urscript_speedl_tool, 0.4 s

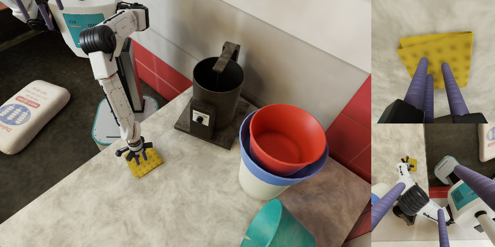R -474 496 807, 0 100 0, -100 0 1, 116. L -235 1188 629, 5 100 -6, -61 7 79, 35. Camera 1221, 0 81 58, 100 0 0

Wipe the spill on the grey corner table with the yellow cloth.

speedl(in_tool([0.002, 0.004, 0.000, 0.00, 0.00, 0.00]), a=5) # right
rq_move(0) # right
speedl(in_tool([-0.033, -0.006, -0.002, -0.17, 0.21, -0.24]), a=5) # left
rq_move(177) # left
